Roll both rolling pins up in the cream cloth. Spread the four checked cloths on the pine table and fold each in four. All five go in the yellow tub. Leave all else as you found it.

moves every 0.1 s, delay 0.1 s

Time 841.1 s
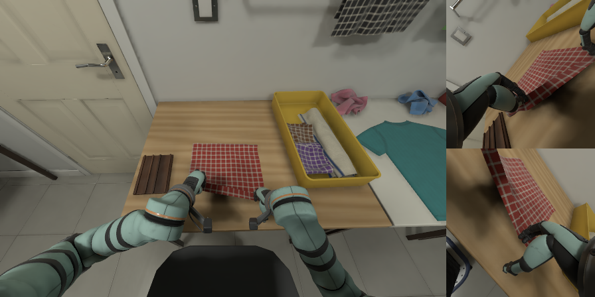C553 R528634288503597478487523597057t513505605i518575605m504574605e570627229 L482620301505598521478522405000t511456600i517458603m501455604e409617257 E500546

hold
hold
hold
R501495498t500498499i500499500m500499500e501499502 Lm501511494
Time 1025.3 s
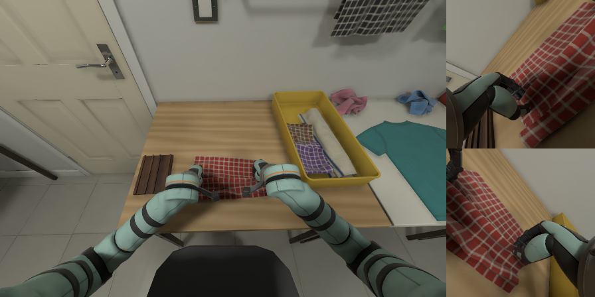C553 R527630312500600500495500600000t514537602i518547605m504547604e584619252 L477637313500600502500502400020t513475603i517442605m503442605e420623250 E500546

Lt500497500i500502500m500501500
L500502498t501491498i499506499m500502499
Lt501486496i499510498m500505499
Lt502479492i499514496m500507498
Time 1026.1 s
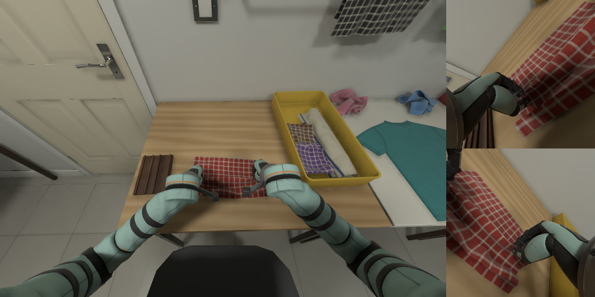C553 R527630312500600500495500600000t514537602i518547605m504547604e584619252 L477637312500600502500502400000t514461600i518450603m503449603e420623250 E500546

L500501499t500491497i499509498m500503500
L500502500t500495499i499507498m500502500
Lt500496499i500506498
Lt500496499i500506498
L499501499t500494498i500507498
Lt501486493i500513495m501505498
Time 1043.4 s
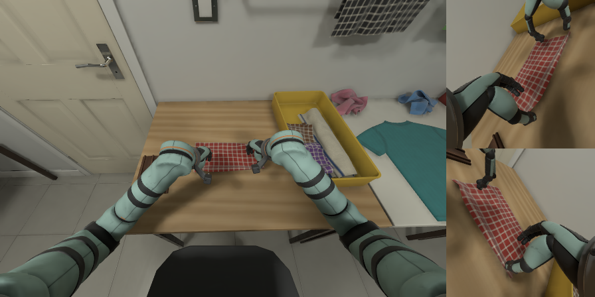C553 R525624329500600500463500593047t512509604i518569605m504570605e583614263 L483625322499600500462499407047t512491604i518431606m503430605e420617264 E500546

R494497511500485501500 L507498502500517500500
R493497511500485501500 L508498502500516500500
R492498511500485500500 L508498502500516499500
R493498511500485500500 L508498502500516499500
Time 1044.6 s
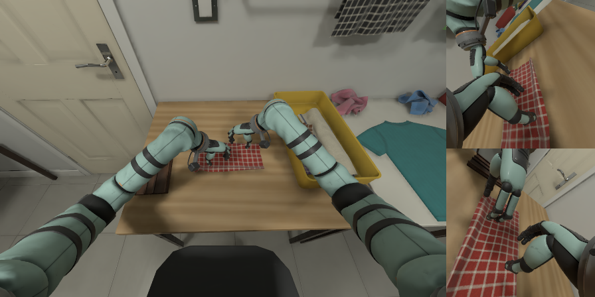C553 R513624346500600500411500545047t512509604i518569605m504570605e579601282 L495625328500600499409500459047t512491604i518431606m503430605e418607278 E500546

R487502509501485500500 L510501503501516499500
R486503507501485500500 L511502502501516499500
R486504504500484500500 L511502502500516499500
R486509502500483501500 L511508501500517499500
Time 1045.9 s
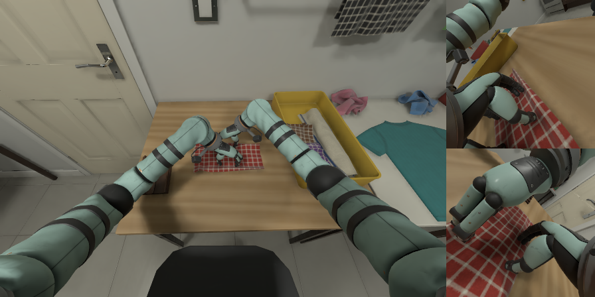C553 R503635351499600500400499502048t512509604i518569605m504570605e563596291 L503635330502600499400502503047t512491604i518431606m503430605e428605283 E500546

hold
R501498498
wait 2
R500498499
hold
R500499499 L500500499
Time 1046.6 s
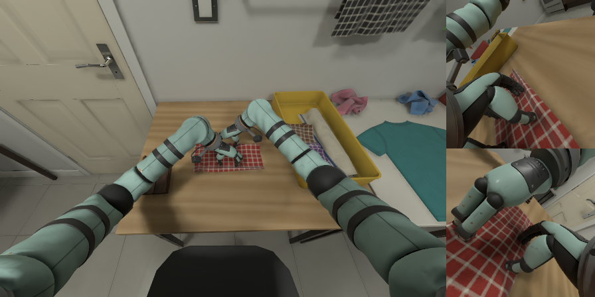C553 R503635351499600500400499503048t512509604i518569605m504570605e563596290 L503635330502600499400502503047t512491604i518431606m503430605e428605283 E500546

R500502500 L501503499
hold
L500500500
Rt501503500i500499500m500499500 L500500499t500497500i500502500m500501500
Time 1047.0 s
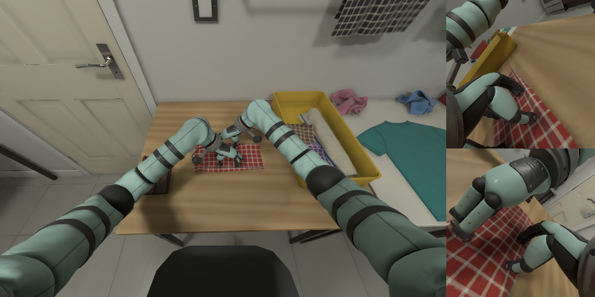C553 R503636351499600500400499502048t512509604i518569605m504570605e563596290 L504636330502600499400502503047t512491604i518431606m503430605e429605283 E500546

R500499499t501507500i500496500m500498500 L500500499t501492500i500504500m500502500
R500500499t501511499i500493499m500496499 L500501499t500497500i500501500m500501500
Rt501510499i500493499m500496499 L500501499t500501500m500501500
R500499499m500496500 Lt500502500
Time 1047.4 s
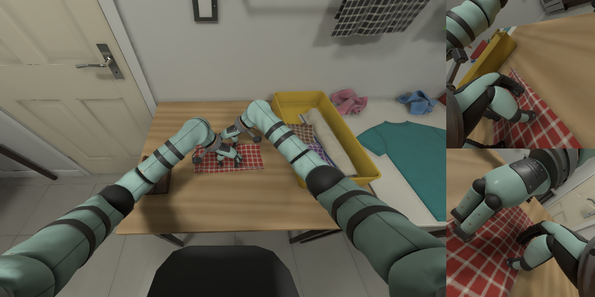C553 R503636351499600500400499503036t513517604i517564605m504567605e563596291 L504636330502600499400502503043t513488604i518433606m503432605e429605283 E500546

R500500499t500502500i500498500 L500502499
Rt499499500m500498500 L500501499
R500500499m500498500 Lt500502500
hold
Rt499498501
R501501500i500501501
Lt501502501
Rt499497500 Lt501498501i500502500m500501500
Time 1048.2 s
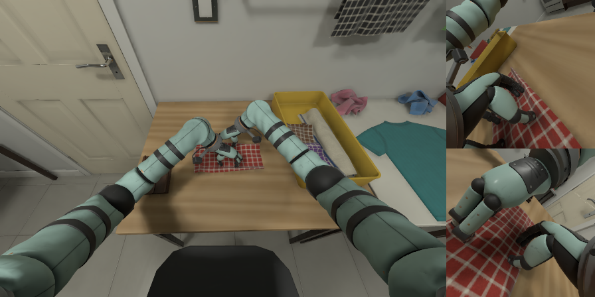C553 R503636352499600500400499503030t514520604i517561605m504563605e562596291 L504637330502600499400502503044t512489604i518432606m503432605e429605284 E500546

R500501499t499495500i500502500m500501500 Lt501491499i499506499m500503499
Rt499494500i500504500m500502500 Lt501485498i499510499m500505499
Rt500494500m500503500 Lt501484497i500509499m500506499
R501500499t500494500i500505500 Lt501491499
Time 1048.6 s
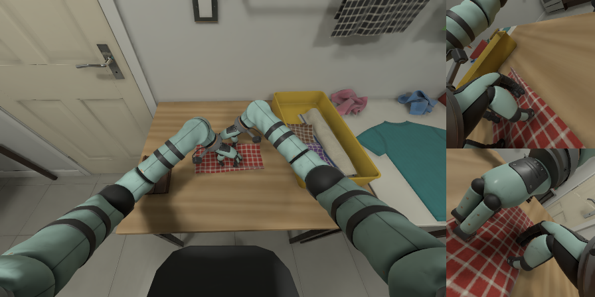C553 R503636352499600500400499503033t513517604i517562605m504564605e562596291 L504637330502600499400502503031t513481604i517439605m503436605e429605284 E500546

Rt500494501 Lt501497500m500504500
Rt500495501i500505501m500502501 L500501499t500501501i500501500
Rt500495501 Lt500502501
R500501499 Lt500503501i500499501
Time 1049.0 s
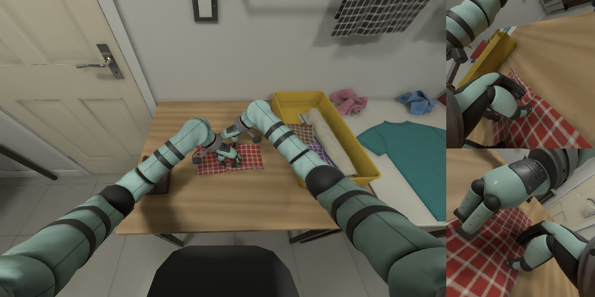C553 R503636352499600500400499503039t513514604i517566605m504566605e562596291 L504637330502600499400502503021t513475603i518443604m503439604e429605283 E500546

Ri501502500 Lm500501501
R501501499t500502500i500498500m500499500 Lt500504501
Rt500508499i500495499m500498499 Lt500506501i500497500m500499500
Rt501512498i500491499m500496499 Lt500509501i500494500m500497500
Rt501513498i500491498m500496499 Lt500509501i500494500m500496500
Rt500508499i500494499m500497500 Lt500510501i500494500m500496500
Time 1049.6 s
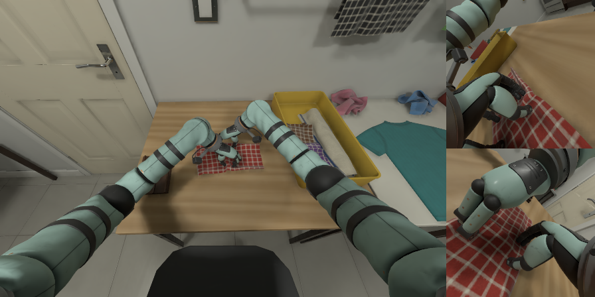C553 R503636352499600500400499503032t513518604i518562605m504564605e562596291 L504637330502600499400502503024t513477603i518441605m503440605e429605284 E500546

Rt500502500i500498500m500498500 Lt500510501
Rt500499501m500498501 Lt500510501m500498500
Rt500498501 Lt500510501
Lt500501500
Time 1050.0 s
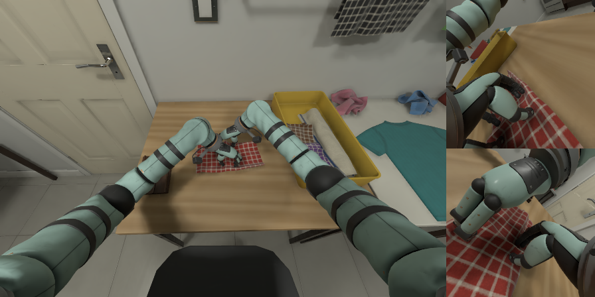C553 R503637352499600500400499503022t513524603i518557604m504561604e562596291 L504637330502600499400502503034t513483604i518435605m503436605e429605284 E500546

Rt500496500i500502500m500501500 Lt500492499i500504500m500502500
Rt499494501i500504501 Lt501484497i500509499m500505499
Rt499493501 L500501499t502477494i500514497m500507498
Ri500504501m500502501 Li500511498m500506499
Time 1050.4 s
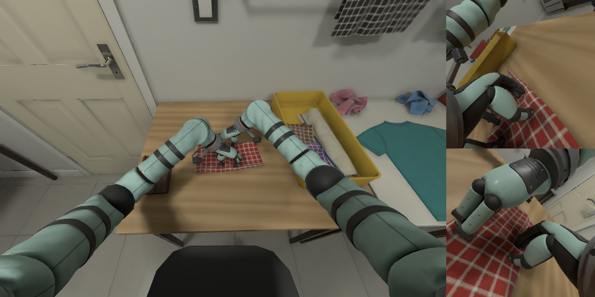C553 R503636352499600500400499503024t513522604i518558605m504560605e563596291 L504637330502600499400502503029t513479603i518438605m503437605e429605284 E500546

R501501499t500494501 L500501499t500493499i500505499
Rt500494500i500504500 Lt499502502i500501501m500502501
Lt499504503i500499501m500501501
L500501499t499504502
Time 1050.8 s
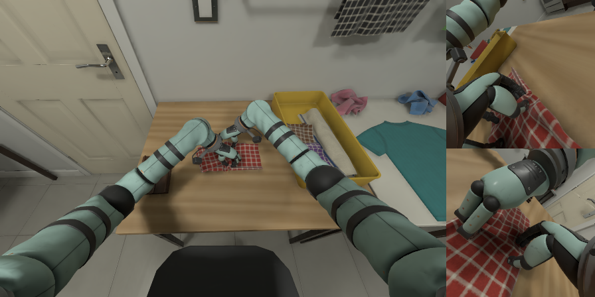C553 R503636352499600500400499502031t513518604i518561605m504562605e563596291 L504637330502600499400502503010t514467601i518446604m504443604e429605283 E500546

R500500499
Rt500503500i500499500m500499500 Lt500504501i500498501
R500501499t501513498i500492499m500496499 Lt499507502i500497501m500499501
Rt502522495i500486497m500493498 Lt499511502i500495501m500497501
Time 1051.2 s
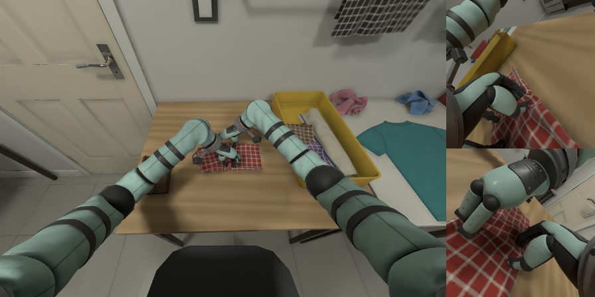C553 R503636352499600500400499503033t513516604i518562605m504561605e562596291 L504637330502600499400502503012t514469603i517446604m504443604e429605283 E500546

Rt502525493i500484496m500491498 Lt499512502
R501500500t501515496i500490498 Lt499512502i500495501m500497501
Rt500502500i500497500 Lt500512502i500496501m500497501
R500500499t499497502i500500501m500499501 L499501499t500512502
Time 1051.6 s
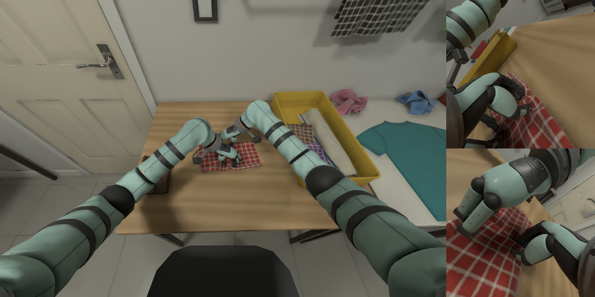C553 R503637352499600500400499502002t514536600i518550603m504553603e562596291 L504637330502600499400502503021t513475604i517441605m504441605e429605283 E500546

Rt499495502i500501501 Lt500512501i501497500
Rt499495502 Lt500508501i501501500m500501500
Rt499492502i500504501m500503501 Lt500502501m500501500
Rt499490502i500507501m500505501 Lt500493499i500505499m500502499
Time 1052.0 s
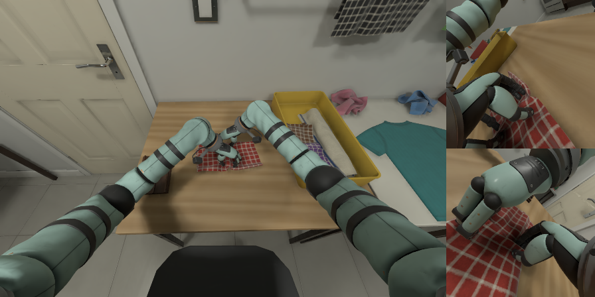C553 R503637352499600500400499503006t513532602i518550604m504552604e562596291 L504636330502600499400502503029t513481604i518440605m504440605e429605284 E500546

Rt499490502i500508501m500506501 Lt501486497i499508498m500504499
Rt500491502i500508501m500505501 L499501499t501483495i499510497m500505498
Rt500492501i500506501m499504501 Lt501488497i499506499
Rt500500501i500501501m500501501 L500500500t501489497i500507499m500504499
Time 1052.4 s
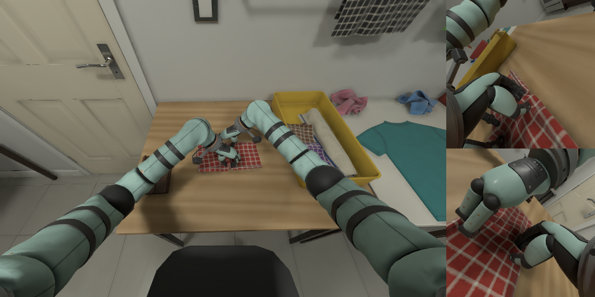C553 R503636352499600500400499503020t513524604i518557605m504557605e563596291 L504637330502600499400502503010t513469602i517448603m504444604e429605283 E500546

Rt500506499i500497500m500498500 L500500499t501494499i500505499
R501500499t501512497i500493498m500496499 L500500499t500497499i500503499
Rt502516495i500490497m500495498 L500501499t500501501i500501500m500501501
Rt501510497i500494498m500497499 Lt500503502i500499501m500500501
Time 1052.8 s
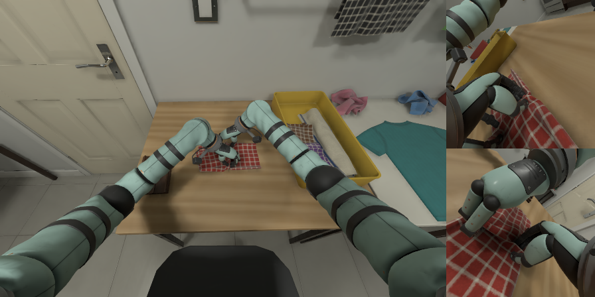C553 R503637351499600500400499502011t513530602i518553604m504555604e563596291 L504637330502600499400502503002t514464601i517451603m504447603e429605283 E500546

R500500499t500502500i500499500 Lt499505502i500498501m500499501
Rt499498501i500501501m500500501 Lm500499501
R500500499t499496502i500502501m500501501 L499502500t499504501i500497501
Rt499495502i500502501 Lt500505501
R500501499 Lt500505502i500497501m500499501
Rm500500501
Lt499505502i500497501
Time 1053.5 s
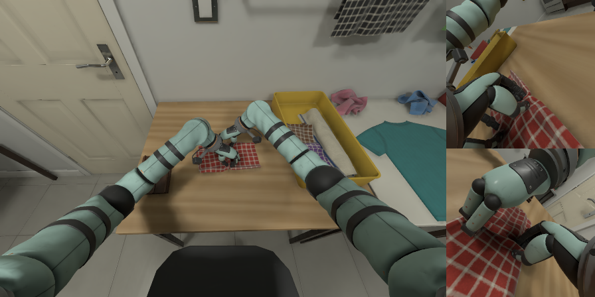C553 R503637352499600500400499503007t513532603i518551604m504553604e562596291 L504637330502600499400502503006t513468603i517450604m504447604e429605284 E500546

Rt500502500i500499500m500499500 L500502499i500496501m500498501
Rt501508498i500495499m500497500 Lt500499500i500501500m500500501
Rt501511496i499493498m500496499 Lt501493498i500505499m500502500
L499502500t501491497i500507498m500503499
Rt502514494i499491497m500495499 Lt502485493i500510496m500505498
R501500500m500496499 L499501499t502485493i500510496m500505498
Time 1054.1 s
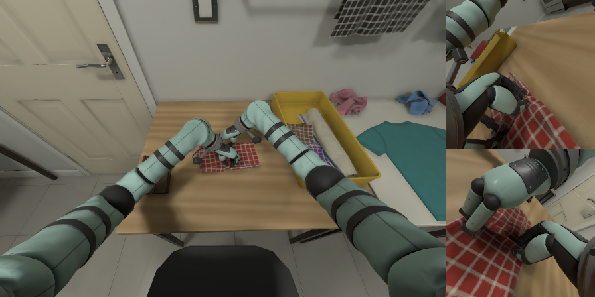C553 R503637352499600500400499502001t513535602i517549604m504550604e562596291 L504637330502600499400502503002t514465602i517452604m504449604e429605283 E500546

Rt503522489i500485494m500493497 Lt503478488i499515493m500508497
Rt503524487i500484493m500492497 Lt503476487i499516493
R500501499t504525486i499482492m501492496 L500502499t503476486i499517492m500508497
Rt503526485m501491496 Lt504476486
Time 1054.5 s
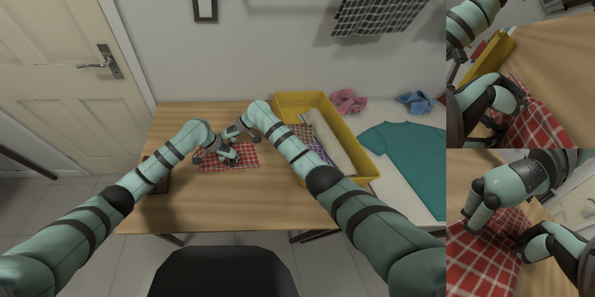C553 R503637352499600500400499503000t514536602i520548604m503549604e563596291 L504637330502600499400502503000t513464602i516452604m503451603e429605283 E500546

Lt504475486i499518492m501508497
Rm500491496 L500501499
R500500499t502527484i496482491 Lm501508497
Lt502474485i497518491
Rm500491496 Lm500509496
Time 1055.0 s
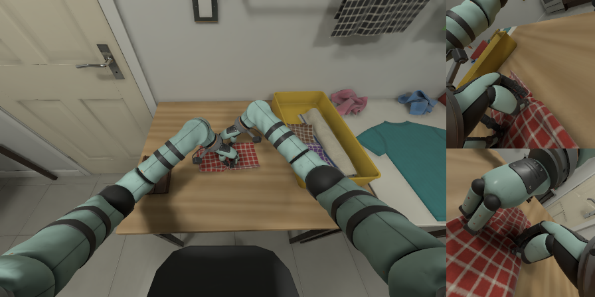C553 R503637352499600500400499503000t515536603i520548604m504548604e562596291 L504637330502600499400502503000t515464602i520453604m504451604e429605283 E500546

Ri499481491 Li498519491
hold
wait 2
L499501499
R501499499 L499500499
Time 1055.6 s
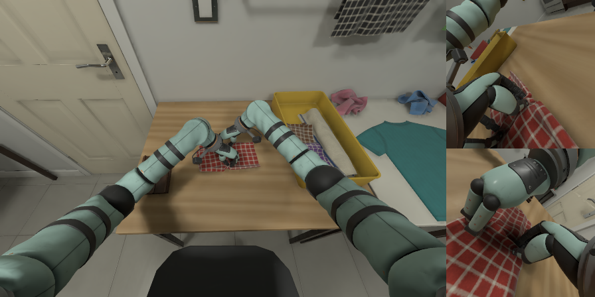C553 R503637352499600500400499503000t513535603i517548604m504548604e562596291 L504637330502600499400502503000t512464602i516452604m502452604e429605284 E500546

R501498499 L500499500
R500497499 L500498500
R500495499 L500496499
R500494499 L500494498t505474485
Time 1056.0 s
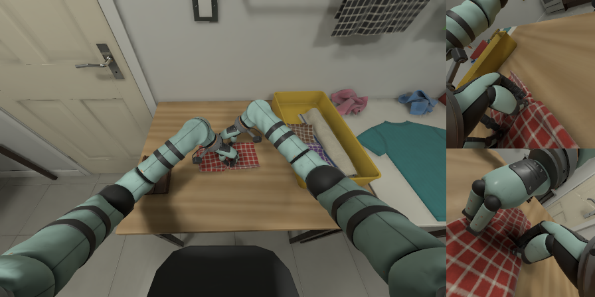C553 R503636351499600500400499502000t513535603i517548604m504548604e563596290 L504636330502600499400502503000t512463602i516452604m502452604e429605283 E500546

R500492499 L500493499
R500491499 L499491499
R500489499 L499489499i500520490
R499488498 L500488499
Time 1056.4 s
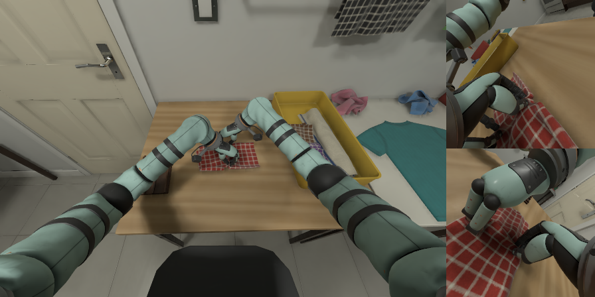C553 R503633351499600500400499503000t513535603i517548604m504548604e563595291 L504633330502600499400502503000t512463602i516452604m502452604e428604284 E500546

R499487498 L500487499
R500487499 L500488499
R501491499t504528484i499481491 L500492499t503474485
hold
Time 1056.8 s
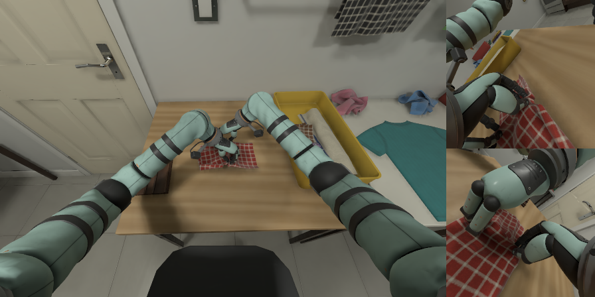C553 R503628351499600500400499502000t513535603i517548604m504548604e564594292 L504629330502600499400502503000t514463602i519452605m502452604e427602286 E500546

R500499499
Ri498480490m500491496 Lm502509496
hold
hold
Rm501490495 Li497521490
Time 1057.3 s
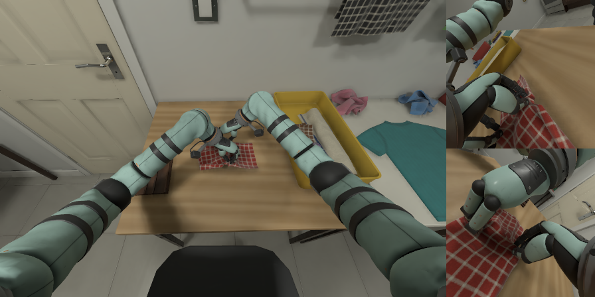C553 R503628351499600500400499503000t514535603i519548604m503548604e565594292 L504629330502600499400502503000t514463602i519452605m504452604e427602286 E500546

hold
R500497499 L500497499
R500493499 L500493499t503473484
R500489499 L499488499500500501500m499510495
R500486499m502491496 L499485499500500502500
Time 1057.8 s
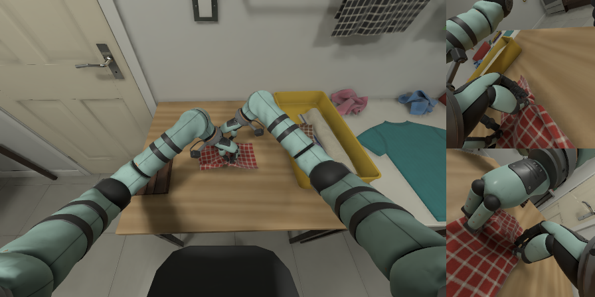C553 R503627351499600500400499503000t514535603i519548605m502547604e565593292 L504627330502600499400502503000t514463602i519452605m505452604e427601286 E500546

R499484499 L498484498500500502500m500510495
R499483499500500501500t504529483 L498483498
R499483499 L498483499500500502500
R499483499m500490495 L497483499
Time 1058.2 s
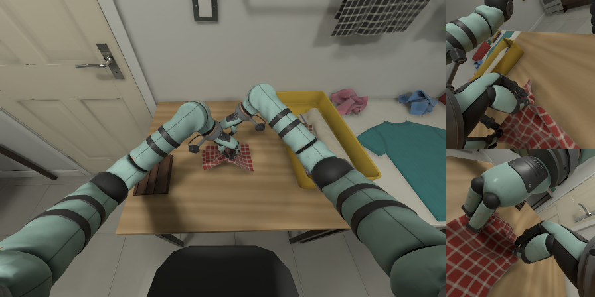C553 R502621351499600500400499503000t514535603i519547604m504547604e566591294 L503621330500600499400500503000t514463602i519452605m503452604e426598289 E500546

R498483499500500501500 L497483499500500502500
R497483499500500502500 L497482499500500502500
R496483499500500502500 L496483499500500502500e500492506
R495483499500500502500 L495483499500500502500
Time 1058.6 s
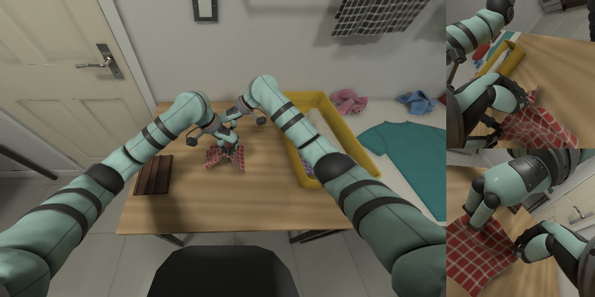C553 R502614351497600500400497503000t514535603i519548605m504547605e566588295 L501614330496600499400496503000t514463602i519452605m504452604e424593293 E500546

R494484499500500503500 L495484499500500502500
R494485498500500503500 L494485499500500503500
R493486498500500503500 L492486499500501503500
R491486499500500504500 L491487499500500504500
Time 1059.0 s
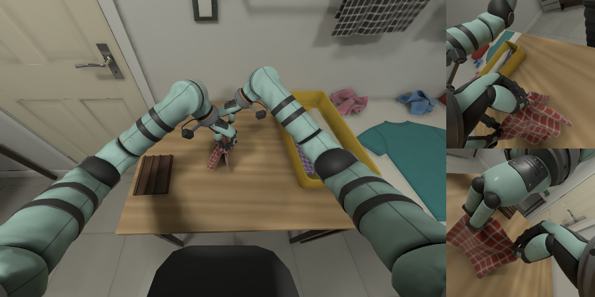C553 R499607351493600500400493503000t514535603i519548605m504547605e566586297 L499607330493600499400493503000t514463602i519452605m504452604e423588295 E500546

R490487499500500505500 L490487499500500505500
R489488498500500505500 L489488498500500505500
R489490498500500505500 L489490499500500504500
R491492499501500504500 L491492499500500504500
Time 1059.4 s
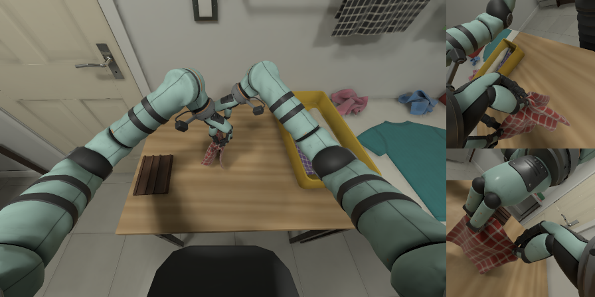C553 R494602351487599500401487503000t514535603i519548605m504547605e564585298 L494602330486599500401486503000t514463602i519452605m504452604e420582298 E500546

R494495499 L494495499
R498497498500500501500 L498497499
hold
hold
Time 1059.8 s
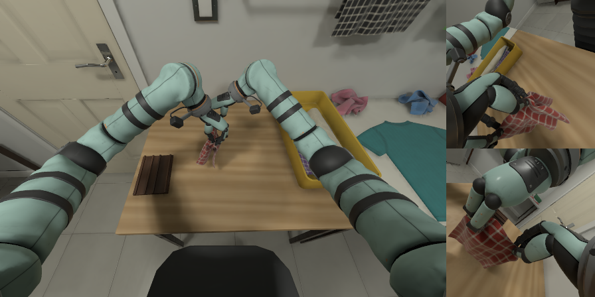C553 R491600351483599500402483503000t514535603i519548605m504547605e562585298 L491600330483598500402483503000t514463602i519452605m504452604e418579298 E500546

hold
hold
hold
hold
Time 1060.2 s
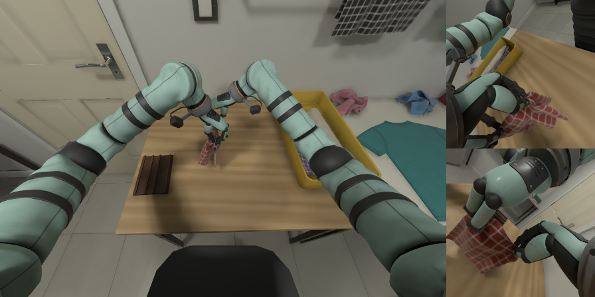C553 R491600351483598500402483503000t514535603i519548605m504547605e562585298 L491600330483598500402483503000t514463602i519452605m504452604e418579298 E500546

hold
hold
hold
hold
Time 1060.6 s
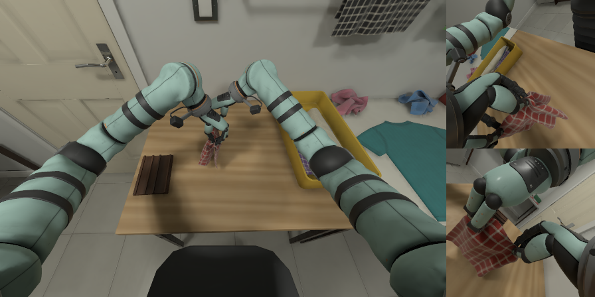C553 R491600351483598500402483503000t514535603i519548605m504547605e562585298 L491600330483598500402483503000t514463602i519452605m504452604e418579298 E500546

hold
hold
hold
hold
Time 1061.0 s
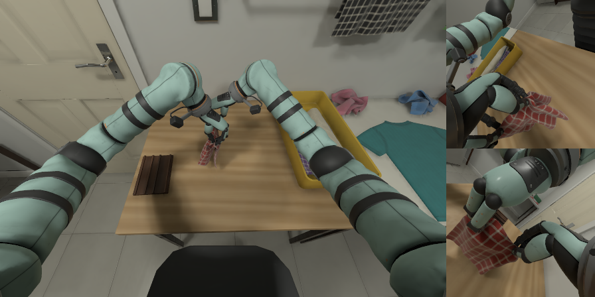C553 R491600351483598500402483503000t514535603i519548605m504547605e562585298 L491600330483598500402483503000t514463602i519452605m504452604e418579298 E500546

hold
hold
hold
R497501500500500503500 L498501498500500504500
